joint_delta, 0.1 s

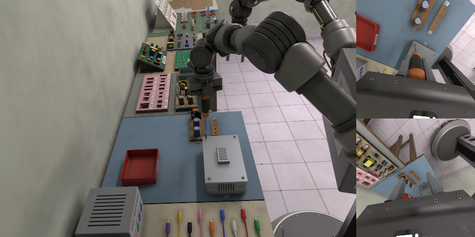R joints -33 125 40 100 -69 43 49, 478 -412 233, 4 34 -94, -99 12 0, 55. L joints 133 -14 -129 73 -51 53 -59, 542 -42 222, 0 0 -100, -88 -48 0, 29. Torso joints 626. Camera 372 720 782, 27 -74 -61, -96 -27 -10

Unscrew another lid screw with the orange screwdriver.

R499499500501501499501500 L502501494505513501213471
